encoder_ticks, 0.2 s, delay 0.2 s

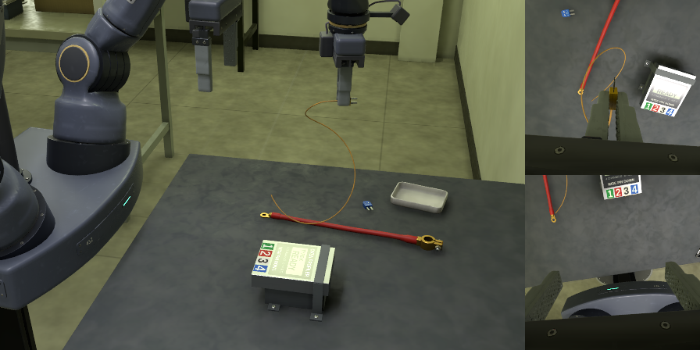R joints -43 29 6 81 -16 86 52, 375 46 386, 0 0 -100, 0 -100 0, 110. L joints -8 35 3 69 -22 80 32, 553 190 304, 0 0 -100, 28 -96 0, 7. Torso joints 581. Base. Camera 712 -894 746, -24 84 -48, 96 27 0
1558,2374,2114,2964,1866,3032,2635,110,1956,2450,2085,2833,1798,2963,2408,7,581,0,0,2048

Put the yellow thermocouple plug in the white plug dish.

1557,2369,2114,2970,1867,3031,2637,110,1953,2446,2085,2838,1797,2962,2412,0,581,48,36,2087
